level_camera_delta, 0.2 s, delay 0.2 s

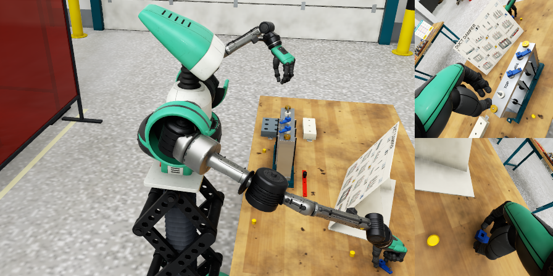R 551 997 998, -1 100 1, 87 0 49, 17, tips 15 24 125, 15 69 125, 7 43 74, -10 40 66, -22 39 59. L 308 656 1682, -1 100 0, -72 0 70, 8, tips 15 -36 124, 24 -58 125, 6 -58 126, -10 -40 66, -22 -39 59. Base. Camera 1012, 0 49 87, 100 0 0

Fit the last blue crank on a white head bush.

R500500500500500500491t500507500i500496500m500500500r500500500l500500500 L500500500500500500501t500499500i500500500m500499500r500500500l500500500 B500500500
